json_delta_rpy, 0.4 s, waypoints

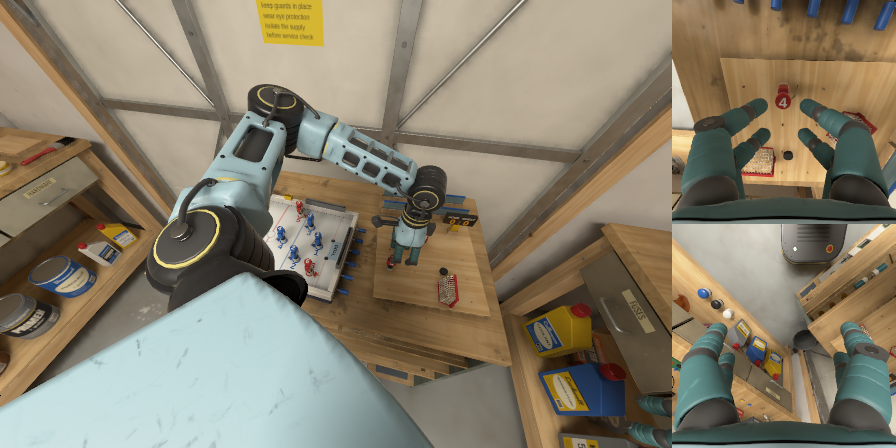R 359 -203 289, 0 0 -100, 0 100 0, 112, tips 19 -66 131, 19 66 131, -19 66 131, -19 -66 131. L 428 218 96, -1 0 -100, 72 70 0, 32, tips 19 24 131, 19 -24 131, -19 -23 131, -19 24 131. Base. Head 53 50. Camera 100 61 598, 38 52 -77, 80 -60 0

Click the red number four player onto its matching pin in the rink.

{"right": {"position": {"x": -0.7, "y": 0.7, "z": 0.2}}, "left": {"position": {"x": 3.5, "y": -3.5, "z": -41.6}, "rotation": {"roll": -0.1, "pitch": -0.5, "yaw": -0.3}, "thumb": {"thumb_x": 0.0, "thumb_y": 0.1, "thumb_z": 0.0}, "index": {"index_x": 0.0, "index_y": -0.1, "index_z": -0.1}, "middle": {"middle_x": 0.0, "middle_y": 0.2, "middle_z": 0.0}, "ring": {"ring_x": 0.0, "ring_y": -0.3, "ring_z": -0.1}}, "head": {"pan": -0.2, "tilt": 0.0}}
